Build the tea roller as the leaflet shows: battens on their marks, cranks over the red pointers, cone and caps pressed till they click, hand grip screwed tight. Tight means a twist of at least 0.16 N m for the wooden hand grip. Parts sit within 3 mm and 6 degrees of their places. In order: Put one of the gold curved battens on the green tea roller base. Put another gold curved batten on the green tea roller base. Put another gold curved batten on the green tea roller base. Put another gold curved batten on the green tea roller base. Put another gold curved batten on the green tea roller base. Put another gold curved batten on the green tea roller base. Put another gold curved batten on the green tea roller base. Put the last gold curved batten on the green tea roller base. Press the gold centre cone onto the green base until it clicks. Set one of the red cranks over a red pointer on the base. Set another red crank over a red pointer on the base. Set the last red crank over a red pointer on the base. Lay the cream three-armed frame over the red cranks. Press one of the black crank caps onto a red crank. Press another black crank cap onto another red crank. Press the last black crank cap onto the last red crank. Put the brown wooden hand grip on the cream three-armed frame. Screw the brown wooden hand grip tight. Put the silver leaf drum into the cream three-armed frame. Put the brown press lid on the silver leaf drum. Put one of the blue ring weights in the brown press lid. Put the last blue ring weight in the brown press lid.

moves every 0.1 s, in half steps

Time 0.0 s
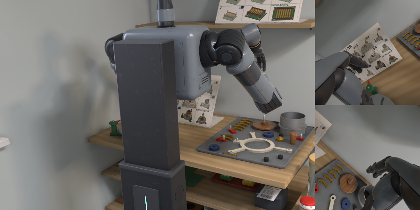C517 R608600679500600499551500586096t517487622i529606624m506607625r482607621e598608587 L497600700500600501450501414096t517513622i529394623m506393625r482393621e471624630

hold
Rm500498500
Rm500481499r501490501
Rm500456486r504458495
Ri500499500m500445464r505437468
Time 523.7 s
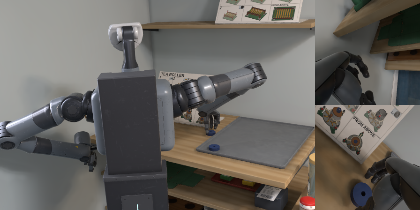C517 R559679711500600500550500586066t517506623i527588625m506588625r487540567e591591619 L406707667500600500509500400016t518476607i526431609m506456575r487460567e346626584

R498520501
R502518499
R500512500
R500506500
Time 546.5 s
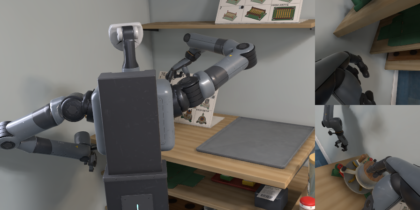C517 R523615704500600501401500516096t517487622i529606623m506607625r487540566e584571624 L406706667500600500509500400016t518476607i526431609m506456575r487460567e346626585

R540526482
R520526490498502501500
R507516496
hold
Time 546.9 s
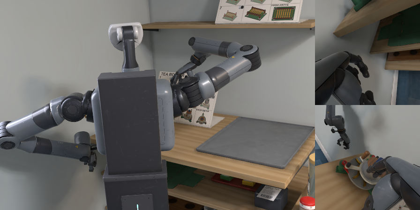C517 R527619702499600500402499518096t517487622i529606623m506607625r487540566e587573619 L406707667500600500509500400016t518476607i526431609m506456575r487460567e346626584

R500500500
hold
hold
hold
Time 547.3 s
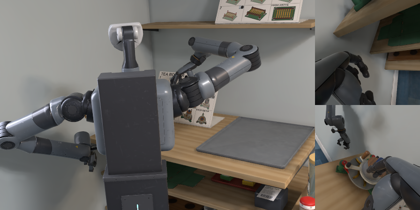C517 R527619702499600500402499518096t517487622i529606623m506607625r487540566e587573619 L406707667500600500509500400016t518476607i526431609m506456575r487460567e346626584

hold
hold
hold
hold
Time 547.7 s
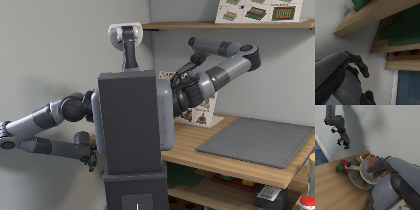C517 R527619702499600500402499518096t517487622i529606623m506607625r487540566e587573619 L406707667500600500509500400016t518476607i526431609m506456575r487460567e346626584

done
